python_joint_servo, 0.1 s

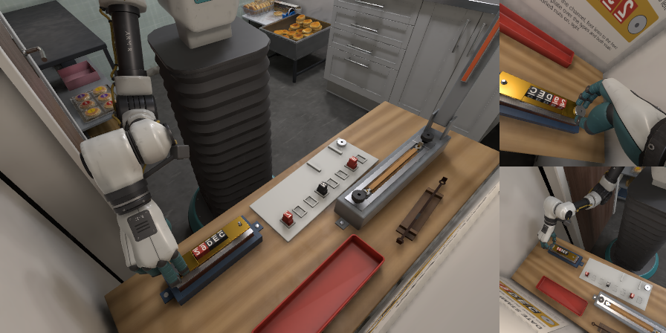R joints 22 17 97 16 -78 2, 553 -328 76, 4 0 -100, 100 -1 4, 19, tips 13 32 124, 25 65 125, 7 67 125, -10 43 56, -22 42 51. Torso joints 396. Base. Camera 819 -277 551, -62 28 -73, 48 88 -8
arm.servo_j([0.379, 0.301, 1.684, 0.287, -1.356, 0.039])
arm.gripper.move(0.019)
arm.move_thumb(0.013, 0.032, 0.124)
arm.move_index(0.025, 0.065, 0.125)
arm.move_middle(0.007, 0.067, 0.125)
arm.move_ring(-0.010, 0.043, 0.056)
arm.move_little(-0.022, 0.042, 0.051)
torso.move(0.396)
base.move(0.000, 0.000, 0.000)

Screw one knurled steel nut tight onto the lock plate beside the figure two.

arm.servo_j([0.378, 0.299, 1.687, 0.278, -1.359, 0.049])
arm.gripper.move(0.024)
arm.move_thumb(0.013, 0.028, 0.124)
arm.move_index(0.025, 0.069, 0.125)
arm.move_middle(0.007, 0.071, 0.125)
arm.move_ring(-0.011, 0.042, 0.056)
arm.move_little(-0.021, 0.042, 0.051)
